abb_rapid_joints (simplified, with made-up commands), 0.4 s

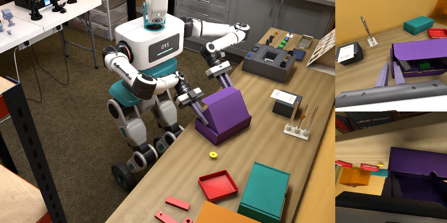R joints 96 15 -116 125 24 -103 124, 507 -67 81, 91 -10 -41, 12 99 2, 2. L joints 84 50 -87 141 -144 88 88, 480 150 112, 78 -7 -63, -6 -100 3, 17. Torso joints 281. Base. Camera 1157 -957 1064, -54 53 -65, 68 73 2
T_ROB_R: MoveAbsJ [95.9,15.2,-115.7,125.3,24.1,-102.6,124.1], v10, fine, tool0;
T_ROB_R: g_MoveTo 2.1;
T_ROB_L: MoveAbsJ [84.2,50.5,-87.0,140.8,-144.4,87.6,87.5], v10, fine, tool0;
T_ROB_L: g_MoveTo 17.2;
Set_torso [281.5];
Set_base [0.0,0.0,0.0];

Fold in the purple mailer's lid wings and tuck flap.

T_ROB_R: MoveAbsJ [95.5,15.4,-116.0,125.3,23.8,-102.3,124.2], v20, fine, tool0;
T_ROB_R: g_MoveTo 0.0;
T_ROB_L: MoveAbsJ [89.9,60.9,-82.4,127.6,-116.2,71.3,64.0], v150, fine, tool0;
Set_torso [279.5];
